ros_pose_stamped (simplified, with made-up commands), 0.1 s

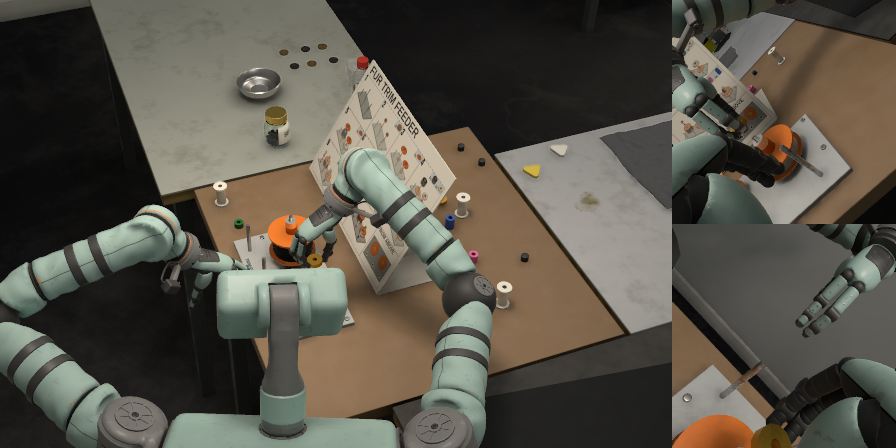R 606 -18 122, 0 1 -100, -38 92 1, 21, tips 13 21 104, 18 55 105, 3 55 105. L 501 140 132, 0 0 -100, -45 89 0, 81, tips 13 11 103, 18 -89 104, 4 -89 106. Base. Camera -699 -111 1428, 73 3 -68, 4 -100 0
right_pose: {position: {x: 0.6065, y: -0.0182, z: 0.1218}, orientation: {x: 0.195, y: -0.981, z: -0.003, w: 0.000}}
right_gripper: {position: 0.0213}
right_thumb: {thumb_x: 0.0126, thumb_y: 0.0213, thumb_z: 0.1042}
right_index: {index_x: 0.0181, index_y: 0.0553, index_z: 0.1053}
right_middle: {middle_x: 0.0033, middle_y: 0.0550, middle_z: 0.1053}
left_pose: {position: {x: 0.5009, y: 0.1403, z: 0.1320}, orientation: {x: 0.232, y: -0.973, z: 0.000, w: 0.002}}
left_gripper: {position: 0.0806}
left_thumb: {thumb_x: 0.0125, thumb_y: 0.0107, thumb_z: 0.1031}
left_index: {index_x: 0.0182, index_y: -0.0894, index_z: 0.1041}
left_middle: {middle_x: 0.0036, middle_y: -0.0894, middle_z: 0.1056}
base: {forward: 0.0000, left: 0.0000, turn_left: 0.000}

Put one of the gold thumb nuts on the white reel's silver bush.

right_pose: {position: {x: 0.6059, y: -0.0183, z: 0.1164}, orientation: {x: 0.194, y: -0.981, z: -0.003, w: 0.000}}
right_gripper: {position: 0.0066}
right_thumb: {thumb_x: 0.0136, thumb_y: 0.0366, thumb_z: 0.1001}
right_index: {index_x: 0.0173, index_y: 0.0452, index_z: 0.1022}
right_middle: {middle_x: 0.0038, middle_y: 0.0494, middle_z: 0.1035}
left_pose: {position: {x: 0.5007, y: 0.1405, z: 0.1321}, orientation: {x: 0.232, y: -0.973, z: 0.000, w: 0.001}}
left_thumb: {thumb_x: 0.0126, thumb_y: 0.0106, thumb_z: 0.1032}
left_index: {index_x: 0.0181, index_y: -0.0886, index_z: 0.1042}
left_middle: {middle_x: 0.0037, middle_y: -0.0896, middle_z: 0.1055}
base: {forward: 0.0001, left: 0.0001, turn_left: 0.000}
